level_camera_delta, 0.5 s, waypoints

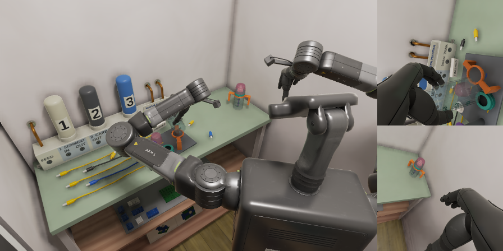R 342 509 769, 0 100 0, 19 0 98, 96, tips 15 -12 123, 21 106 124, 4 106 125, -13 107 122, -28 104 102. L -70 650 816, -50 86 -13, 14 -7 -99, 50, tips 15 -13 125, 23 -78 126, 7 -78 125, -10 -43 56, -22 -41 51. Base. Camera 1703, -1 65 76, 100 1 0

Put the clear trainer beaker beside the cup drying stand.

R500500501500500500500t500500500 L610566596508535548485t501479497i499511498m500510498r500500500l500500500 B500500500
